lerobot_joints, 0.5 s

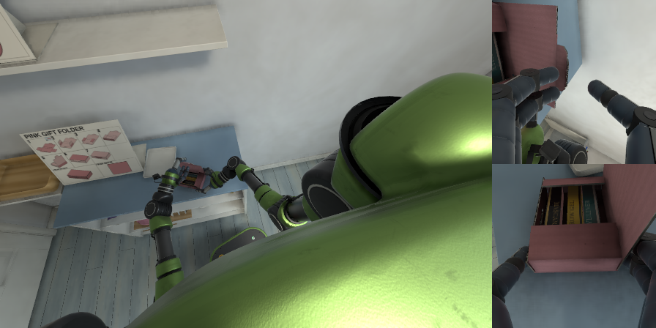R joints -5 1 73 66 -82 6, 511 0 21, 56 64 -53, 76 -65 3, 86, tips 0 -51 145, 12 52 146, -12 52 147. L joints -7 -10 96 113 -39 69, 557 28 165, 64 -60 -48, 35 -33 88, 30, tips 0 24 145, 12 -24 147, -12 -22 146. Torso joints 707. Base. Camera 87 -32 893, 40 -23 -89, -51 -86 0
{"right_j1.pos": -5.2, "right_j2.pos": 0.6, "right_j3.pos": 72.9, "right_j4.pos": 66.3, "right_j5.pos": -81.7, "right_j6.pos": 6.0, "right_grip.pos": 68, "right_thumb_x.pos": 0.0, "right_thumb_y.pos": -51.5, "right_thumb_z.pos": 145.4, "right_index_x.pos": 11.5, "right_index_y.pos": 51.9, "right_index_z.pos": 146.5, "right_middle_x.pos": -11.5, "right_middle_y.pos": 51.9, "right_middle_z.pos": 146.6, "left_j1.pos": -6.7, "left_j2.pos": -10.1, "left_j3.pos": 96.1, "left_j4.pos": 113.3, "left_j5.pos": -39.2, "left_j6.pos": 69.1, "left_grip.pos": 23, "left_thumb_x.pos": 0.0, "left_thumb_y.pos": 23.6, "left_thumb_z.pos": 145.4, "left_index_x.pos": 11.5, "left_index_y.pos": -24.1, "left_index_z.pos": 146.5, "left_middle_x.pos": -11.5, "left_middle_y.pos": -22.2, "left_middle_z.pos": 146.3, "t1.pos": 706.5, "forward.pos": 0.0, "left.pos": 0.0, "turn_left.pos": 0.0}

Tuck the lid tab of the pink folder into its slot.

{"right_j1.pos": -5.3, "right_j2.pos": 0.7, "right_j3.pos": 72.7, "right_j4.pos": 66.3, "right_j5.pos": -81.6, "right_j6.pos": 5.9, "right_grip.pos": 57, "right_thumb_x.pos": 0.0, "right_thumb_y.pos": -32.3, "right_thumb_z.pos": 145.2, "right_index_x.pos": 11.5, "right_index_y.pos": 38.4, "right_index_z.pos": 146.5, "right_middle_x.pos": -11.5, "right_middle_y.pos": 32.4, "right_middle_z.pos": 146.2, "left_j1.pos": -12.5, "left_j2.pos": -2.4, "left_j3.pos": 105.3, "left_j4.pos": 53.0, "left_j5.pos": -38.2, "left_j6.pos": 127.5, "left_grip.pos": 23, "left_thumb_x.pos": 0.0, "left_thumb_y.pos": 23.5, "left_thumb_z.pos": 145.4, "left_index_x.pos": 11.5, "left_index_y.pos": -23.1, "left_index_z.pos": 146.5, "left_middle_x.pos": -11.5, "left_middle_y.pos": -22.4, "left_middle_z.pos": 146.3, "t1.pos": 706.4, "forward.pos": -0.1, "left.pos": 0.0, "turn_left.pos": 0.0}
